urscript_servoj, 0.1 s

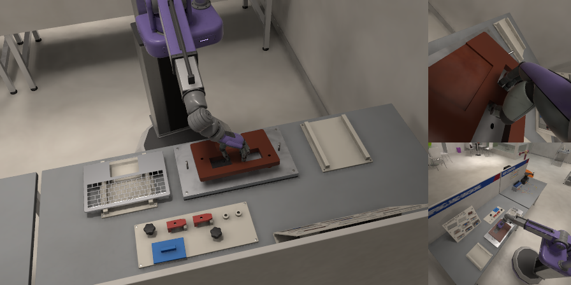R joints 8 79 124 39 -71 -105, 683 29 63, 22 -3 -98, 13 99 0, 34, tips 15 25 122, 22 73 123, 4 74 123, -12 74 120, -27 69 108. Torso joints 701. Base. Camera 1574 -338 1283, -62 20 -76, 36 93 -4
servoj([0.1313, 1.3756, 0.124, 0.6888, -1.2409, -1.8345])
rq_move(162)
set_thumb([0.015, 0.025, 0.122])
set_index([0.022, 0.073, 0.123])
set_middle([0.004, 0.074, 0.123])
set_ring([-0.012, 0.074, 0.120])
set_little([-0.027, 0.069, 0.108])
set_torso([0.701])
set_base([0.000, 0.000, 0.0000])

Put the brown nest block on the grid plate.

servoj([0.1297, 1.3773, 0.125, 0.6855, -1.2455, -1.8284])
rq_move(203)
set_thumb([0.016, 0.061, 0.105])
set_index([0.021, 0.048, 0.117])
set_middle([0.004, 0.063, 0.119])
set_ring([-0.012, 0.066, 0.118])
